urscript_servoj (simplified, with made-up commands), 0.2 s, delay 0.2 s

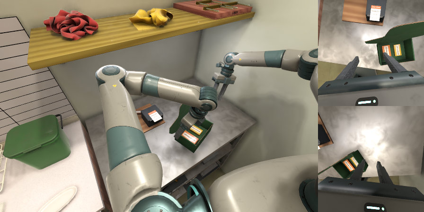R joints 101 31 -120 71 -57 73 -151, 693 -236 180, -17 20 -97, -2 -98 -20, 44. L joints 96 17 -97 130 83 -96 151, 454 55 223, 22 17 -96, 63 -78 1, 95. Torso joints 842. Base. Camera 50 233 809, 71 -10 -70, -15 -99 -1
right: servoj([1.7654, 0.5489, -2.0984, 1.2362, -0.9886, 1.2700, -2.6369])
right: rq_move(167)
left: servoj([1.6750, 0.2999, -1.6920, 2.2671, 1.4433, -1.6792, 2.6428])
left: rq_move(65)
set_torso([0.842])
set_base([0.000, 0.000, 0.0000])

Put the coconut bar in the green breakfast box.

right: servoj([1.7618, 0.5479, -2.0988, 1.2333, -0.9896, 1.2679, -2.6386])
left: servoj([1.7380, 0.6500, -1.6311, 2.3206, 1.4995, -1.6252, 2.0437])
left: rq_move(0)
set_torso([0.844])
set_base([0.000, 0.000, -0.0002])
